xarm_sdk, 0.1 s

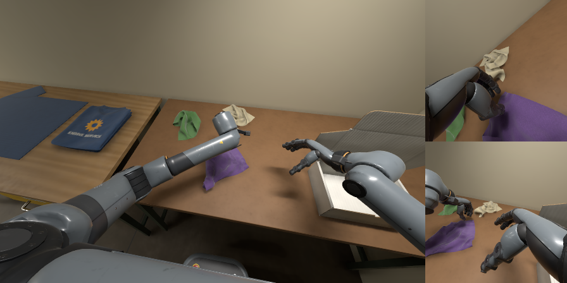R 488 -219 165, 4 58 -82, 100 4 8, 89, tips 16 -6 124, 28 100 125, 6 100 125, -17 100 121. L 648 11 64, 2 0 -100, -100 3 -2, 26, tips 17 -25 123, 25 -67 125, 6 -68 124, -15 -69 121. Base. Head 9 49. Camera 127 11 625, 65 10 -75, 15 -99 0
right.set_servo_cartesian([487.8, -219.3, 165.3, 174.7, -34.9, 95.1])
right.set_gripper_position(792)
right.move_thumb(16.4, -6.2, 123.8)
right.move_index(28.4, 99.8, 125.1)
right.move_middle(5.6, 99.7, 124.7)
right.move_ring(-17.4, 100.3, 121.5)
left.set_servo_cartesian([648.1, 11.4, 63.7, -178.9, -0.2, -91.9])
left.set_gripper_position(230)
left.move_thumb(17.2, -25.1, 123.3)
left.move_index(25.3, -67.0, 124.7)
left.move_middle(5.6, -68.1, 124.4)
left.move_ring(-14.6, -69.0, 121.1)
base.move(0.0, 0.0, 0.0)
head.move(8.6, 48.8)

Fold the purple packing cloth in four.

right.set_servo_cartesian([487.8, -219.2, 165.3, 174.7, -34.9, 95.1])
right.move_thumb(16.6, -5.8, 123.8)
right.move_index(28.9, 99.7, 125.1)
right.move_middle(5.6, 99.6, 124.7)
right.move_ring(-17.3, 100.3, 121.5)
left.set_servo_cartesian([651.0, 8.8, 56.6, -179.2, -0.2, -92.2])
left.set_gripper_position(251)
left.move_thumb(16.2, -23.7, 123.3)
left.move_index(25.3, -68.8, 124.4)
left.move_middle(5.6, -69.0, 124.3)
left.move_ring(-14.8, -69.3, 121.2)
